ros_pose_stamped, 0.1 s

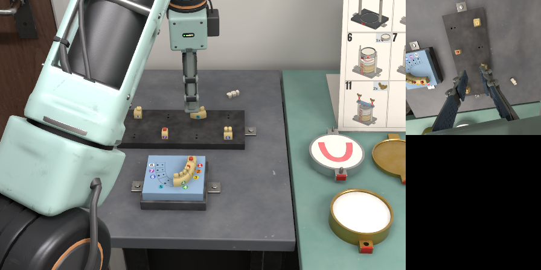R 578 31 85, -1 0 -100, 95 31 0, 30. Base. Camera -218 -236 701, 73 23 -65, 27 -96 -3
pose: {position: {x: 0.5779, y: 0.0307, z: 0.0854}, orientation: {x: -0.587, y: -0.809, z: 0.000, w: 0.004}}
gripper: {position: 0.0302}
base: {forward: 0.0000, left: 0.0000, turn_left: 0.000}

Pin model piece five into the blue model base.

pose: {position: {x: 0.6036, y: 0.0339, z: 0.0694}, orientation: {x: -0.619, y: -0.786, z: -0.001, w: -0.002}}
base: {forward: -0.0002, left: 0.0000, turn_left: 0.000}
